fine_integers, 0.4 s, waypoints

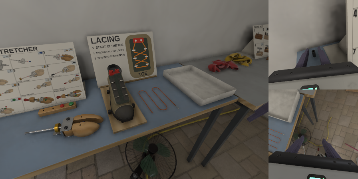R 387 -352 145, 33 -11 -94, -78 -59 -20, 84. L 573 806 44, 83 26 -50, 30 -95 0, 40. Base. Head 4 36. Camera 158 7 427, 81 6 -58, 8 -100 0
38709,-35180,14510,-27018,13949,-5316,8378,57282,80567,4370,-25617,-3985,-14836,4003,0,0,0,756,6202

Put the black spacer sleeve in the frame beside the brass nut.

38678,-35209,14455,-27019,13953,-5308,8378,57245,80576,2686,-25594,-3994,-14850,4003,-5,3,-1,760,6199
